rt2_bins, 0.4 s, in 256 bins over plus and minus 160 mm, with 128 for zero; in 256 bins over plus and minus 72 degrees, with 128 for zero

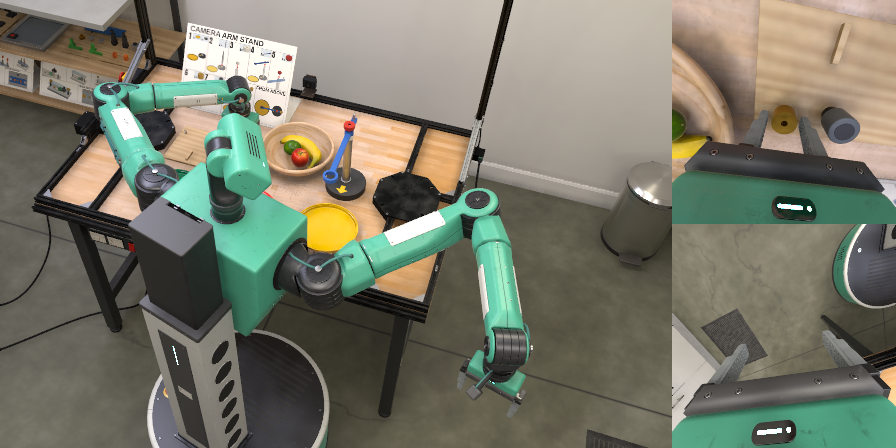R 80 -683 186, 0 0 -100, 0 100 0, 110. L 556 381 31, 0 0 -100, -23 97 0, 46. Base. Camera -740 -764 1584, 57 34 -75, 55 -84 4

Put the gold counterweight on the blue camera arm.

0 128 128 128 128 128 128 0 128 128 123 128 128 128 148 128 128 128
